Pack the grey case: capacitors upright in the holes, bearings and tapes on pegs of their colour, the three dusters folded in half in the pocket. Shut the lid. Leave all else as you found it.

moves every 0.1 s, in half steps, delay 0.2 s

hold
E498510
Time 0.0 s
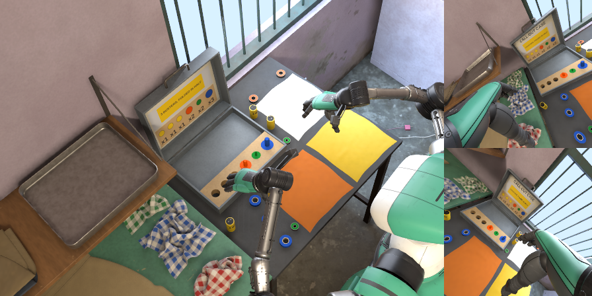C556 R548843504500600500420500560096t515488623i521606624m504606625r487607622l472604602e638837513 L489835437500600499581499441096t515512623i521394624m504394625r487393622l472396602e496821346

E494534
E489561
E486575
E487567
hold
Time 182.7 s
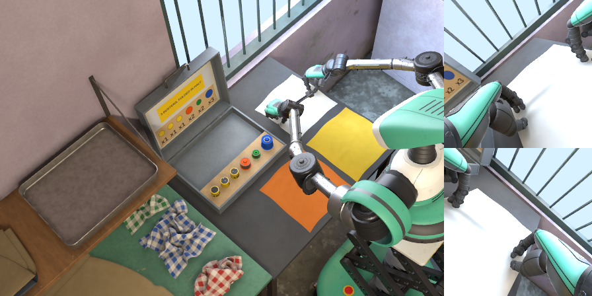C556 R554929609497600496422500562009t515536625i524550626m506567625r490540566l478539560e647854562 L518930574503600505561502421014t515476625i524449626m507448625r490460566l478461560e534862469

Rt502525491i497493497m500490497r500500497l501500497 L500506500t501484497i498504498m499505497r500500499l501500499
Rt503531486i496490495m499487495 Lt502474493i496509496m498509494r500500497l501500497
Rr500500497l501500497 Lt503469489i496511495m498513492
Rt506519490i497487494m500494498r500500497l501501497 Li497510496r500500497l501500497
R500502500t507518491r500500497 Lr500500497l501500497
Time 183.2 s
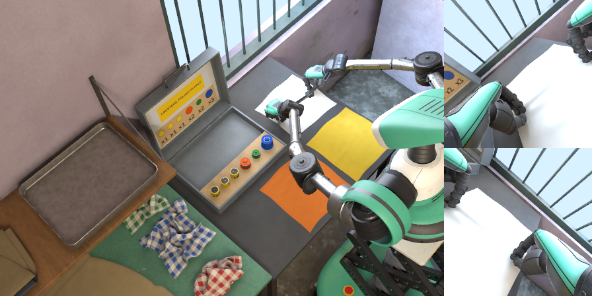C556 R554929609497600496422500562000t512550621i522548625m506559622r490540563l479539557e647854562 L518931574503600505561502421000t517464623i522456623m505454623r490460564l479461558e534862469

R500500500t504495504i504499500m501501503r500500504l500500504 L500500500t501479491i496511494m499511494
Rm500500503 Lt501478491i497512494r500500497l500500498
Rt505498503m500498502 Lm498511494r500500497l500500498
Rt503500501m500497501l500500501 Lm499511494
Rm500496500 Lt501477490m498512493r500499498l500499498
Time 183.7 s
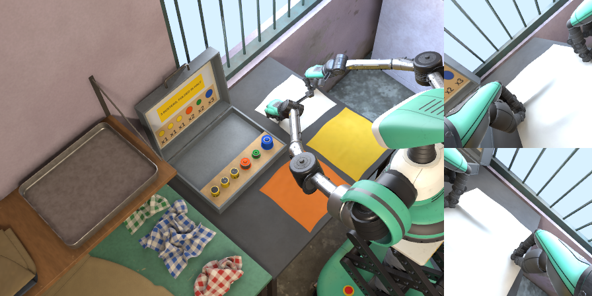C556 R554929609497600496422500562000t512547624i524548625m506558625r490540565l479539559e647854562 L517931574503600505561502421000t517462622i523455624m506454624r490460560l479461554e534862469

Rm500495500 Lm498512493
Rm500494499 Lr500499498
Rm500494499 Lr499499499l500499499
Rt502501500m500498499 Li495512494
Rt503510496i497493497m499493496r500500499l500500499 Lr500499499
Rt504522491i495489495m499486494r500500497l500500497 Lt502479491r500498499l500499500
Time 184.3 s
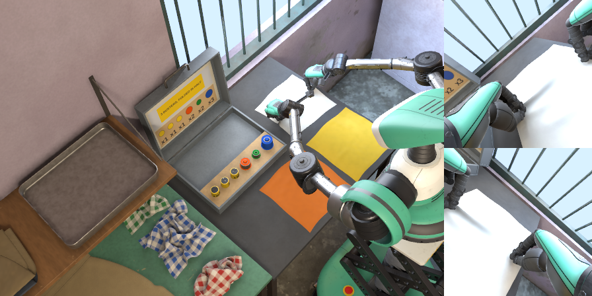C556 R554929610496600496422499562000t513546624i525548625m506556626r490540566l479539560e647854562 L518931574503600505561502421000t517460622i524454624m506457624r490459557l478459551e534862469

Rt505528487i494486494m499483492l501500497
Rr500500497
Rr500500497l501501498
Rr500500497l500500498
Ri494490495r500500497l500500498
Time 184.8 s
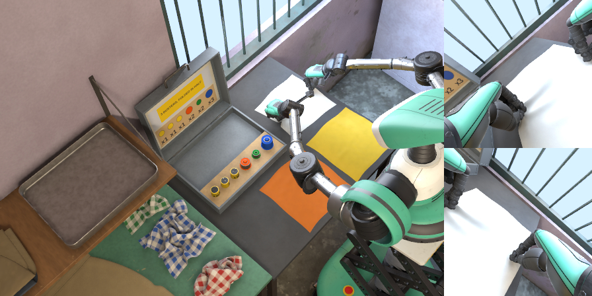C556 R554929610497600496422500562000t514549624i525545624m509556626r490540562l479539556e647854562 L518931574503600505561502421000t516459622i525454624m505460622r490457556l478458551e534862469

Rr500500497l500500498
Rl500501498
Rr500501498l500501498
Rl500501498
Rr500501499
Rr499501499l500501499
Rr499501499l500501499
